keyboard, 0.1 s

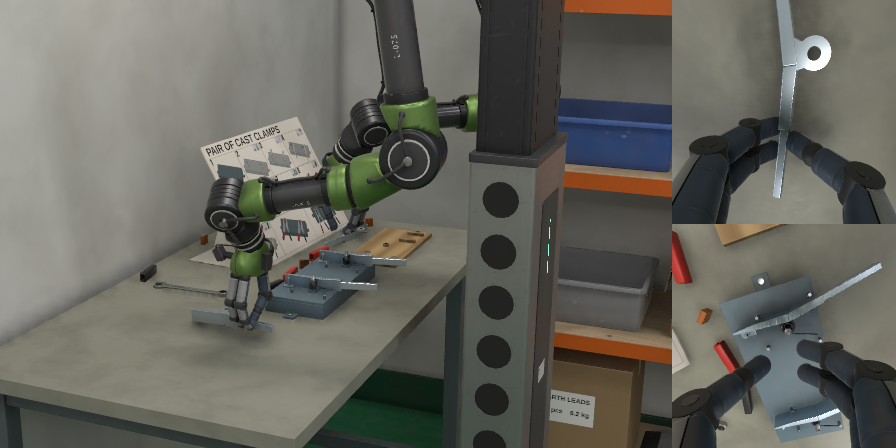R 12 622 2135, 0 100 0, 82 0 -57, 22, tips 0 -20 145, 12 19 146, -12 18 146. L -159 716 1832, -6 100 -8, 59 10 80, 1, tips 0 9 144, 12 -9 146, -12 -9 146. Base. Camera 1549, 0 28 96, 100 0 0

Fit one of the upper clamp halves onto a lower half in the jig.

L> r5 x1
